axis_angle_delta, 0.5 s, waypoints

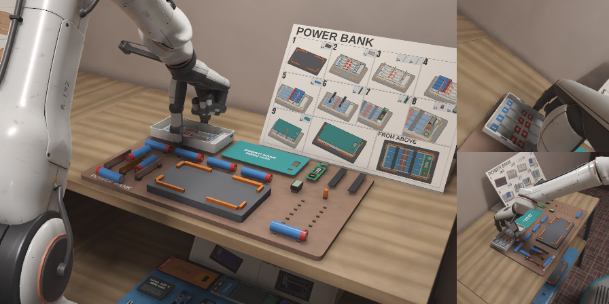R 765 86 39, 0 0 -100, 99 -16 0, 59, tips 22 10 177, 22 119 178, 9 61 96, -14 57 86, -30 57 77. Camera -298 -366 527, 86 29 -43, 34 -94 4

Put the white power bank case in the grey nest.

position: -1.9 -1.1 2.0; gripper: 4.4; thumb: 0.1 1.3 0.0; index: 0.1 -1.2 0.0; middle: 0.1 0.1 -0.7; ring: -0.1 0.3 -0.5; little: 0.0 0.2 -0.4
